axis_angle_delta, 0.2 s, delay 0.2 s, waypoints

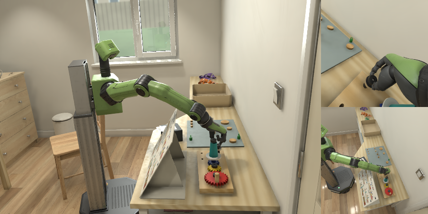R 579 -564 94, 1 3 -100, 100 -5 1, 7, tips 5 32 125, 25 63 126, 6 45 69, -11 41 61. Base. Camera 119 -1747 737, 14 94 -32, 98 -17 -6

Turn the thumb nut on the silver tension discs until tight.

position: -0.1 0.0 -0.1; rotation: 0.53 -0.31 -0.79 0.3; gripper: 0.0; thumb: 1.4 1.4 -0.5; index: -0.7 -1.2 -0.5; middle: 0.0 0.0 -0.1; ring: 0.0 0.0 0.0
base: 0.0 0.0 0.0
